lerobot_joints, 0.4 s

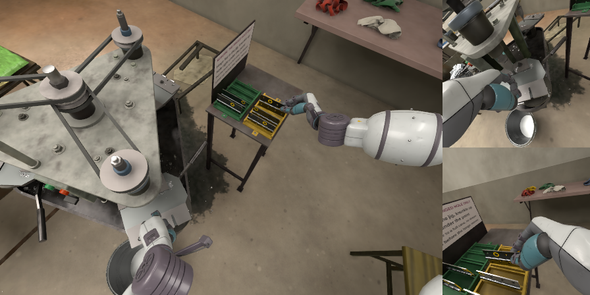R joints 89 120 -74 123 28 -49 152, 521 -782 825, 68 -8 -73, -4 -100 7, 0, tips 22 49 153, 31 66 155, 6 66 154. L joints 116 20 -76 119 53 -98 74, 630 -135 782, -13 4 -99, -95 29 13, 0, tips 45 -96 117, 40 -136 149, 7 -50 80. Torso joints 209. Base. Camera 512 -158 1461, 18 -44 -88, -85 -52 8
{"right_j1.pos": 89.4, "right_j2.pos": 120.3, "right_j3.pos": -73.6, "right_j4.pos": 123.1, "right_j5.pos": 27.8, "right_j6.pos": -48.5, "right_j7.pos": 152.1, "right_grip.pos": 0, "right_thumb_x.pos": 21.7, "right_thumb_y.pos": 49.0, "right_thumb_z.pos": 152.9, "right_index_x.pos": 30.7, "right_index_y.pos": 65.9, "right_index_z.pos": 154.8, "right_middle_x.pos": 6.2, "right_middle_y.pos": 65.6, "right_middle_z.pos": 154.3, "left_j1.pos": 115.6, "left_j2.pos": 19.7, "left_j3.pos": -75.5, "left_j4.pos": 118.7, "left_j5.pos": 53.5, "left_j6.pos": -97.8, "left_j7.pos": 73.7, "left_grip.pos": 0, "left_thumb_x.pos": 44.7, "left_thumb_y.pos": -96.0, "left_thumb_z.pos": 117.3, "left_index_x.pos": 40.1, "left_index_y.pos": -135.9, "left_index_z.pos": 149.3, "left_middle_x.pos": 7.4, "left_middle_y.pos": -49.8, "left_middle_z.pos": 79.7, "t1.pos": 209.2, "forward.pos": 0.0, "left.pos": 0.0, "turn_left.pos": 0.0}

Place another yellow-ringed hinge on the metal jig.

{"right_j1.pos": 85.5, "right_j2.pos": 128.2, "right_j3.pos": -63.0, "right_j4.pos": 125.7, "right_j5.pos": 47.8, "right_j6.pos": -43.9, "right_j7.pos": 140.2, "right_grip.pos": 0, "right_thumb_x.pos": 23.5, "right_thumb_y.pos": 67.4, "right_thumb_z.pos": 146.4, "right_index_x.pos": 29.6, "right_index_y.pos": 53.3, "right_index_z.pos": 149.7, "right_middle_x.pos": 6.5, "right_middle_y.pos": 59.1, "right_middle_z.pos": 151.3, "left_j1.pos": 115.6, "left_j2.pos": 19.7, "left_j3.pos": -75.5, "left_j4.pos": 118.7, "left_j5.pos": 53.4, "left_j6.pos": -97.7, "left_j7.pos": 73.6, "left_grip.pos": 0, "left_thumb_x.pos": 44.8, "left_thumb_y.pos": -95.4, "left_thumb_z.pos": 117.6, "left_index_x.pos": 39.5, "left_index_y.pos": -136.1, "left_index_z.pos": 149.6, "left_middle_x.pos": 7.4, "left_middle_y.pos": -49.8, "left_middle_z.pos": 79.6, "t1.pos": 209.2, "forward.pos": 0.1, "left.pos": 0.1, "turn_left.pos": 0.0}
